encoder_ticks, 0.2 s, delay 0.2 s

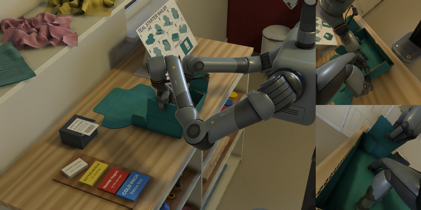R joints 27 27 -33 96 60 -70 -39, 549 -45 16, 4 3 -100, 21 98 4, 96, tips 17 -14 121, 29 105 124, 6 107 124, -18 107 121. L joints 45 31 -36 98 62 -102 -33, 546 110 122, -3 44 -90, -3 90 44, 0, tips 17 -34 108, 24 -51 105, 6 -45 64, -14 -44 58. Torso joints 738. Base. Camera -134 1408 1248, 38 -70 -60, -89 -45 -5
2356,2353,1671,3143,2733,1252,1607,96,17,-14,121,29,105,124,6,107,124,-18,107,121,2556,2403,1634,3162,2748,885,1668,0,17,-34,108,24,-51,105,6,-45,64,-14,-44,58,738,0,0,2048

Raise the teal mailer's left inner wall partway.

2356,2345,1660,3110,2738,1260,1589,89,17,-8,122,29,106,124,6,108,126,-18,106,121,2565,2395,1634,3147,2751,890,1666,1,17,-32,107,24,-54,107,6,-45,64,-14,-44,57,737,0,0,2048
